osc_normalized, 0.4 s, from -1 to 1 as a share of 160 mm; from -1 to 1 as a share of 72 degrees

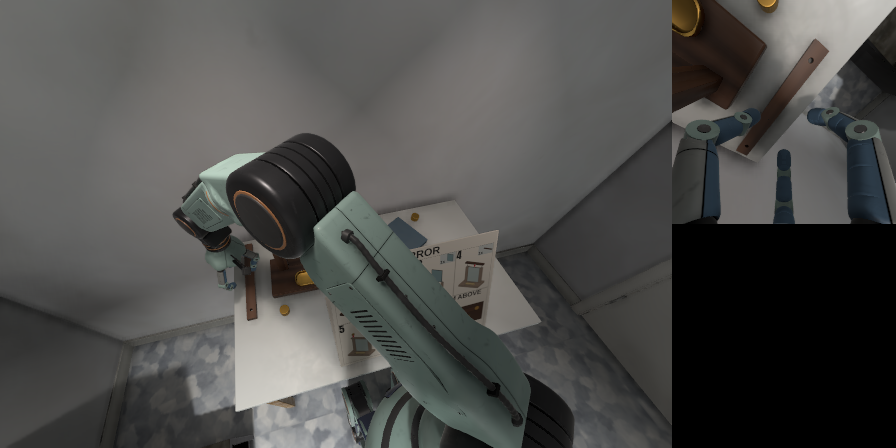R 443 355 99, -1 0 -100, -5 100 0, 61, tips 0 -39 147, 33 19 147, -33 19 146. Base. Camera 45 188 758, 58 -18 -80, -30 -96 0

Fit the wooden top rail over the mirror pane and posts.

[-0.002, -0.008, -0.191, -0.001, -0.004, -0.067, 0.14, 0.000, 0.000, 0.000, 0.000, 0.000, 0.000, 0.000, 0.000, 0.000, 0.000, 0.000, 0.000]
